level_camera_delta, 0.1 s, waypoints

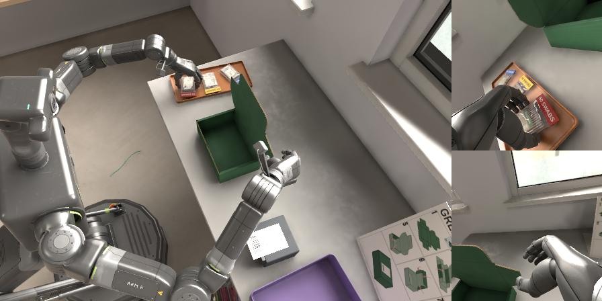R 157 817 449, -17 71 68, 97 0 23, 38, tips 15 21 124, 21 73 125, 4 74 125, -13 74 121, -27 76 109. L -142 1037 905, 0 100 0, -100 0 -6, 55, tips 15 -9 125, 21 -80 125, 4 -78 126, -12 -77 121, -27 -81 109. Base. Camera 1817, 1 87 50, 100 -1 0

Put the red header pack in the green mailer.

R500501500500500500501t500500500i500500500m500501500r500500500l500500500 L500500500500500500483t500490499i500503500m500499499r500502500l500503500 B500500500
